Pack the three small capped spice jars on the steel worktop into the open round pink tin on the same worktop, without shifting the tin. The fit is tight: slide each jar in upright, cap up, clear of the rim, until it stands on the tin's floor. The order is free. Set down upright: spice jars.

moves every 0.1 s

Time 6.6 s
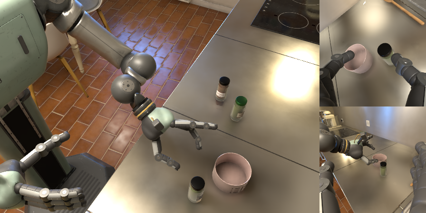C550 R453625316592508538539498408126t500425645i523574647m500574647r477574647e338674292 L515660341567552447426548453060t500540645i523397629m500462646r477400631e473669441

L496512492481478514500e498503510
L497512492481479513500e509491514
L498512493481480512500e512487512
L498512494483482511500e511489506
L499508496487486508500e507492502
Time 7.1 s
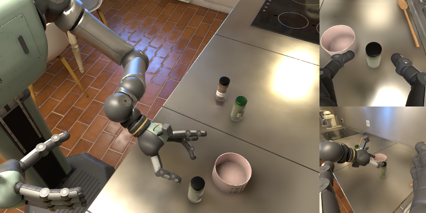C550 R453625316592508538539498408126t500425645i523574647m500574647r477574647e338674292 L513668337573554457444509417060t500540645i523397629m500462646r477400631e474668445

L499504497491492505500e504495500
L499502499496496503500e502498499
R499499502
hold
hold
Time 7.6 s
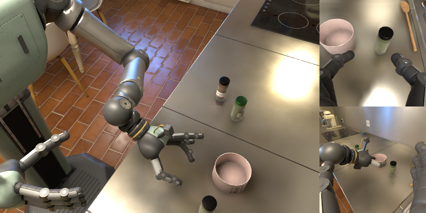C550 R453625316592508538539498408126t500425645i523574647m500574647r477574647e337674292 L513669336573555459451500413060t500540645i523397629m500462646r477400631e475667445

L502498495499498499500
L505499486499495500500
L508499474500492500500
L509500466500490500500
L509498471500491499500
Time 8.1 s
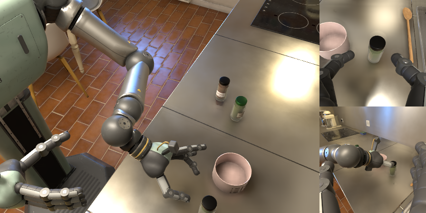C550 R453625316592508538539498408126t500425645i523574647m500574647r477574647e337674292 L517669326578554467461500408060t500540645i523397629m500462646r477400631e480659433

L505499482500494500500
L502499493499497500500
L500498500499499500500
hold
hold
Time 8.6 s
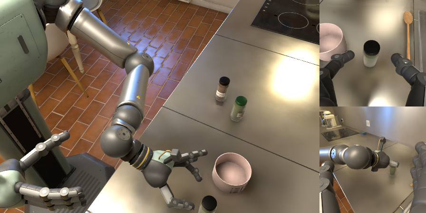C550 R453625316592508538539498408126t500425645i523574647m500574647r477574647e337674292 L519669321580554472467500406060t500540645i523397629m500462646r477400631e480656426

hold
hold
L503506500
L507513500t500498500m500502500r500498498
L513521499
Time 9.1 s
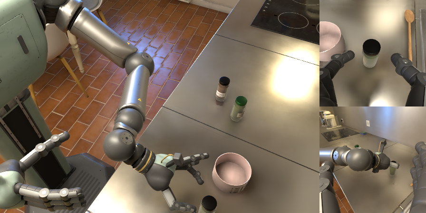C550 R452625316592508538539498408126t500425645i523574647m500574647r477574647e337674292 L520672320580554472467500406060t500540645i523397629m500462646r477400631e480656426

L516526497t500493499i500503503m500510499r500499499e497504499
L515526496t500498500i500501500m500502500r500497497e494507497
L511522497t500495499i500501501m500507499r500498498e494506496
L508515498t500501500i500499499m500497500r500496496e495504496
L506511500i500497497e496504496
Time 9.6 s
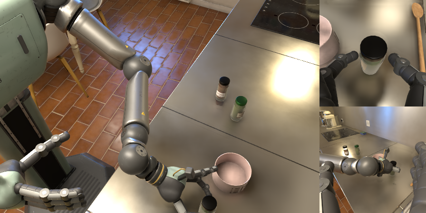C550 R453625316592508538539498408126t500425645i523574647m500574647r477574647e337674292 L527685318579554472467500406049t500535644i523400631m500469646r477401632e478658425

L503505501m500496501r500496496
hold
Li500497497
Lt500499500i500498498m500502500r500496497
Lt500495500m500505500
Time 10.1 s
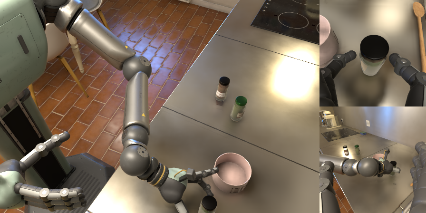C550 R453625316592508538539498408126t500425645i523574647m500574647r477574647e337674292 L528686318580554472467500406054t500537645i523400631m500465647r477401632e478659425

Lt500492500m500509500
Lt500490500m500505500
Lt500495500m500505500
Lt500500501m500501500
Lt500495499i500498498m500512497r500502502
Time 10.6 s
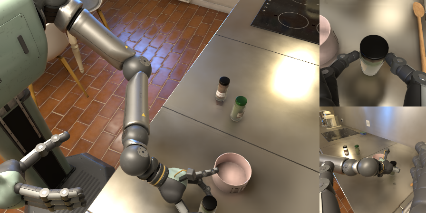C550 R453625316592508538539498408126t500425645i523574647m500574647r477574647e337674292 L528686318580554472467500406042t500530645i523400632m500471647r477398629e478659425

Lt500488496i500501501m500522493r500505504
Lt500483494i500505504m500527490r500506505
Li500506505m500525491r500506505
Lt500482495i500506505m500526491r500506505
Lt500483495i500505504r500506505
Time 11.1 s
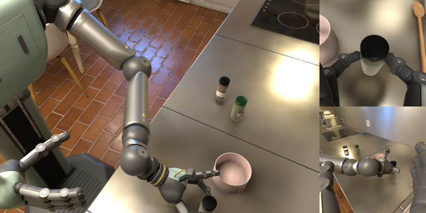C550 R453625316592508538539498408126t500425645i523574647m500574647r477574647e337674292 L528686318580554472467500406037t500529644i523407637m500474646r477405636e478659425

Li500504503r500507505
L500498501
L500492501
L500483502500502500500e497504499
L500470502500504500500i500501501r500502501e496506500
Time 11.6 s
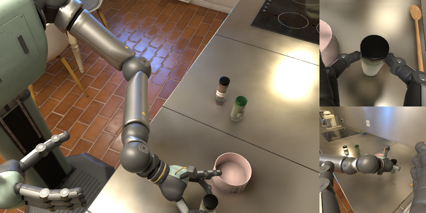C550 R453625316592508538539498408126t500425645i523574647m500574647r477574647e337674292 L528683318579554471465500406037t500529644i523410640m500474646r477411640e477659425

L500461504500505500500e497506502
L505458508500508499500e495509507
L511466514500512499500r500503502e489518512
L515478518500515499500e480527514
L517488521499517499500e472532509
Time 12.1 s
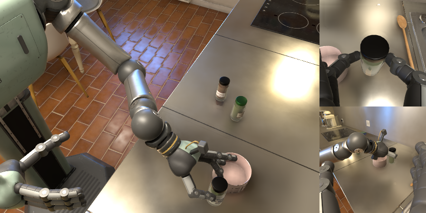C550 R453625316592508538539498408126t500425645i523574647m500574647r477574647e337674292 L532665321572554457448501414037t500529644i523411640m500474646r477414642e472667430

L518494522499517499500r500501500e467530500
L520497524500517500500e468523490
L523499527500516500500
L526501530500514500500r500502501
L528502533499511500500r500504502
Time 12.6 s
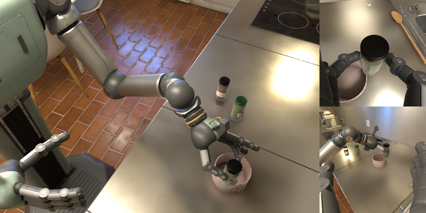C550 R453625316592508538539498408126t500425645i523574647m500574647r477574647e337674292 L544664334554554435423500436037t500529644i523411640m500474646r477417643e458678424

L528502534499508500500e511491496
L522501527500505500500e515491502
L514499518500503500500
L506499508r500502501
L501498503
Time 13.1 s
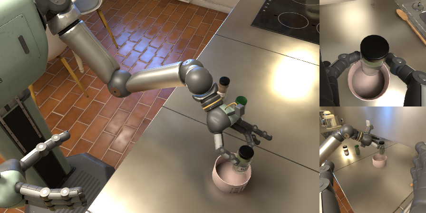C550 R453625316592508538539498408126t500425645i523574647m500574647r477574647e337674292 L553665344549553431419500442037t500529644i523411640m500474646r477420645e462674423

hold
hold
L499505500
L499511499501500499500
L499517499
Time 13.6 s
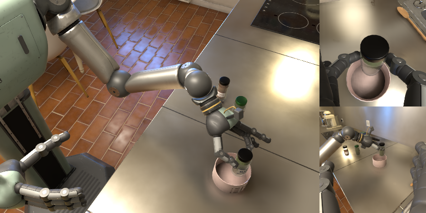C550 R453625316592508538539498408126t500425645i523574647m500574647r477574647e337674292 L553669343549554432419501442037t500529644i523411640m500474646r477421645e461675424

L500519500
L500521500
L500520499
L500520499
L500518500
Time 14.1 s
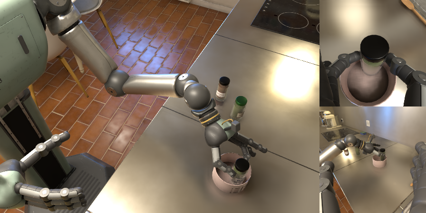C550 R453625316592508538539498408126t500425645i523574647m500574647r477574647e337674292 L553680342549554432419501442037t500529644i523411640m500474646r477421645e458679428

L500512500
L500508501
L500506501
L499505501
L499502501
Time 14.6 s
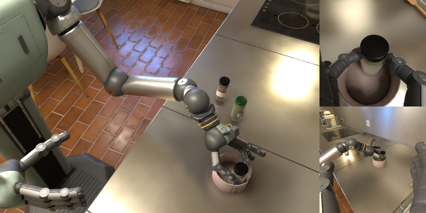C550 R453625316592508538539498408126t500425645i523574647m500574647r477574647e337674292 L554685342549554432419501442037t500528644i523411640m500474646r477421645e457680430

hold
hold
hold
Lt500491498m500514497
Lt500500501m500501500
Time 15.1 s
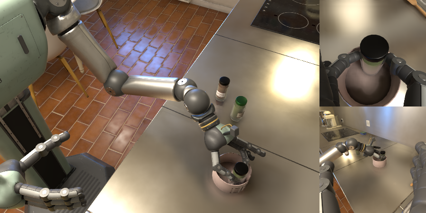C550 R453625316592508538539498408126t500425645i523574647m500574647r477574647e337674292 L554685342549554432419501442038t500529644i523411640m500473646r477421645e457680430

Lt500501500m500499500
hold
Lt500501499
Lm500500499
Lt500504500m500497500
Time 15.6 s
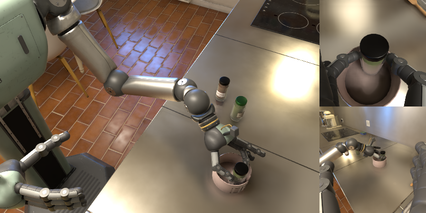C550 R453625316592508538539498408126t500425645i523574647m500574647r477574647e337674292 L554685342549554432419501442042t500531644i523411640m500471646r477421645e457680430

Lt500504500m500496500
Lt500503500m500497500
Li500493495r500489494
Li500490492m500499500r500486492
Li500490492r500486492
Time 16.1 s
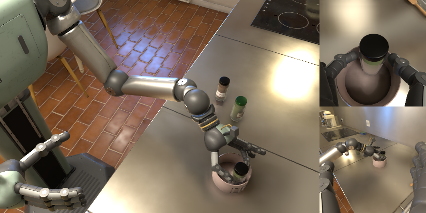C550 R453625316592508538539498408126t500425645i523574647m500574647r477574647e337674292 L554685342549554432419501442049t500534644i523405636m500467646r477410639e457680430

Li500493494r500489492
Li500493494r500491493
Lr500492493
L498497503t500504500i500494494m500497500
L495492507i500496496
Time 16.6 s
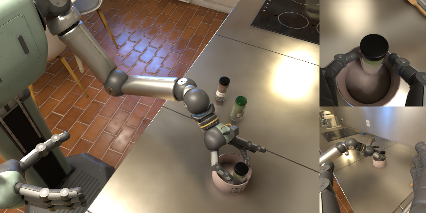C550 R453625316592508538539498408126t500425645i523574647m500574647r477574647e337674292 L553684342549554432419501442052t500535644i523401632m500466646r477399630e457680430

L490485515
L485477524501501501500i500498498e498501501
L485472533501502501500t500503501m500497501e504497499
L490472541502502502500i500498498
L497477542503503502500i500495496m500498500e523485503
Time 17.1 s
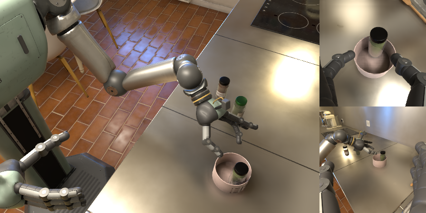C550 R452625316592508538539498408126t500425645i523574647m500574647r477574647e337674292 L547672358548556432418501443059t500539645i523403634m500463647r477398629e457680430

L504483538503503502500e531482521
L508487533503503502500e536480547
L509488535503503503500e537475564
L511489543504504503500i500498498e534468570
L513491549504504503500e526465566
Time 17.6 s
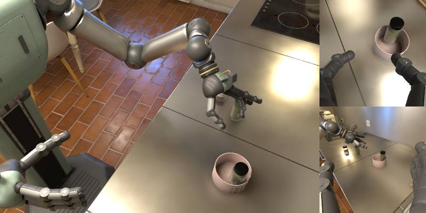C550 R453625316592508538539498408126t500425645i523574647m500574647r477574647e337674292 L553666379542562434415501448060t500540645i523399630m500462647r477398629e474669455

L514492551503504503500e518464560
L514495550503504502500i500498498e512464554
L514498550504504502500e508463549
L513501549504504502500i500497497e503464545
L510506547e497469543
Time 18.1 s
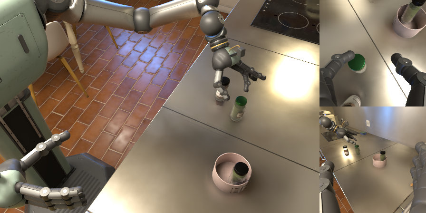C550 R453625316592508538539498408126t500425645i523574647m500574647r477574647e337674292 L561666406535568436412500453060t500540645i523399631m500462647r477398629e480649484

L507509540501501501500e494475536
L503508527e495481524
L501505515501501500500e497487514
L499503505
L499500501
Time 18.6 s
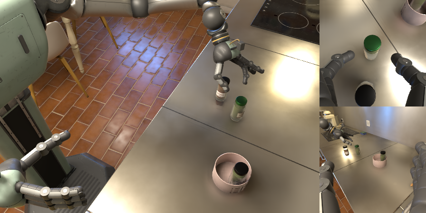C550 R453625316592508538539498408126t500425645i523574647m500574647r477574647e338674292 L563670417533570436411500454060t500540645i523399631m500462647r477398629e477641497

hold
hold
hold
hold
L498498499
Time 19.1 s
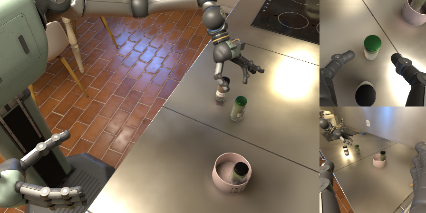C550 R453625316592508538539498408126t500425645i523574647m500574647r477574647e338674292 L563670417533570436411500454060t500540645i523399631m500462647r477398629e477641497

hold
hold
hold
L500505497
L502512493t500498500i500498498m500502500
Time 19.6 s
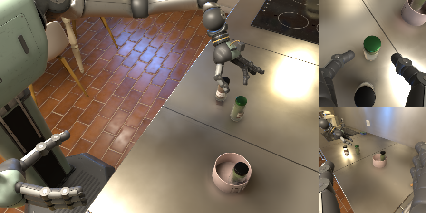C550 R453625316592508538539498408126t500425645i523574647m500574647r477574647e338674292 L563671416533570436411500454060t500540645i523399631m500462647r477398629e477641496

L505520489
L507525487t500494499i500499499m500510499r500502502
L506525487t500498500i500497498m500502500r500499500
L505520489t500495499i500498498m500506499r500501501
L503514492500499500500t500501500i500497497m500497500r500499499
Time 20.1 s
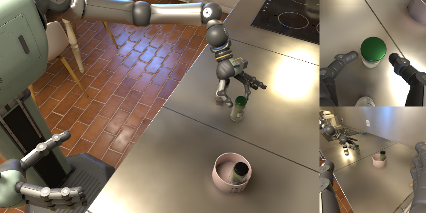C550 R453625316592508538539498408126t500425645i523574647m500574647r477574647e338674292 L567684410533570436411500454049t500536645i523399630m500469646r477399631e479646490

L502509494t500501500
L500505497i500499499r500497497
hold
hold
Lt500498500m500501500r500498498
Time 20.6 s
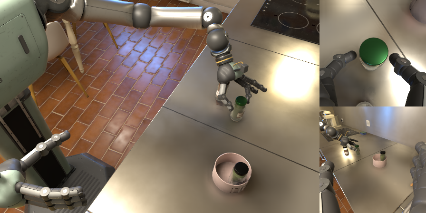C550 R453625316592508538539498408126t500425645i523574647m500574647r477574647e337674292 L567686408533570436411500454053t500537645i523398629m500466646r477400631e479647489

Lt500495500m500505500
Lt500492500m500508500
Lt500496500m500503500r500497497
Lt500495499i500501501m500507499r500498498
Lt500489497i500506505m500516496r500501500
